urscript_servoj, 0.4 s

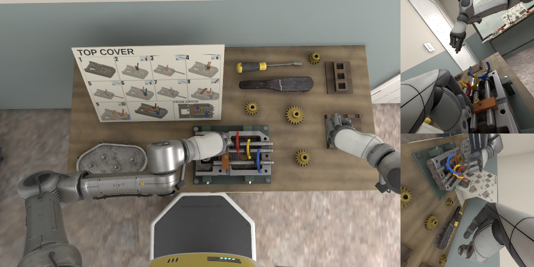R joints -18 47 20 120 -99 57 86, 458 -392 195, 72 -17 -68, 21 98 -2, 6, tips 16 35 134, 17 67 136, 7 47 80, -11 44 71. L joints 28 36 -73 129 19 -43 24, 394 -68 90, 7 -33 -94, -31 89 -33, 0, tips 22 -48 87, 19 -52 134, 6 -47 80, -11 -43 72. Torso joints 818. Base. Camera 273 -6 1051, 18 1 -98, -1 -100 -1
servoj([-0.3137, 0.8230, 0.3493, 2.0998, -1.7295, 1.0012, 1.4961]) # right
rq_move(240) # right
set_thumb([0.016, 0.035, 0.134]) # right
set_index([0.017, 0.067, 0.136]) # right
set_middle([0.007, 0.047, 0.080]) # right
set_ring([-0.011, 0.044, 0.071]) # right
servoj([0.4942, 0.6337, -1.2677, 2.2439, 0.3337, -0.7487, 0.4146]) # left
rq_move(255) # left
set_thumb([0.022, -0.048, 0.087]) # left
set_index([0.019, -0.052, 0.134]) # left
set_middle([0.006, -0.047, 0.080]) # left
set_ring([-0.011, -0.043, 0.072]) # left
set_torso([0.818])
set_base([0.000, 0.000, 0.0000])

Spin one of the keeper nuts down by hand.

servoj([-0.3100, 0.8235, 0.3465, 2.0953, -1.7300, 1.0017, 1.4956]) # right
rq_move(239) # right
set_thumb([0.016, 0.034, 0.134]) # right
set_index([0.016, 0.067, 0.136]) # right
set_middle([0.006, 0.047, 0.080]) # right
servoj([0.5381, 0.6405, -1.2580, 2.2039, 0.3914, -0.7151, 0.4036]) # left
set_index([0.019, -0.052, 0.135]) # left
set_middle([0.007, -0.047, 0.080]) # left
set_ring([-0.011, -0.043, 0.071]) # left
set_base([0.000, 0.000, 0.0002])
